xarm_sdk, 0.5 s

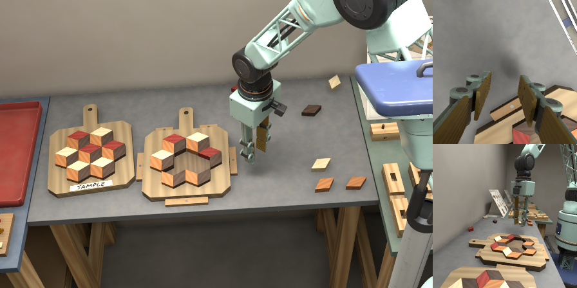R 544 464 879, 1 2 -100, -76 65 1, 46. Base. Camera -634 521 2285, 65 3 -76, -3 -100 -6
arm.set_servo_cartesian([544.2, 464.4, 878.8, 179.6, 0.9, -130.6])
arm.set_gripper_position(224)
base.move(0.0, 0.0, 0.0)

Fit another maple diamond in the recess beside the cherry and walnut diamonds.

arm.set_servo_cartesian([535.3, 349.1, 878.6, 179.9, -0.2, -108.6])
base.move(0.1, 0.0, 0.0)
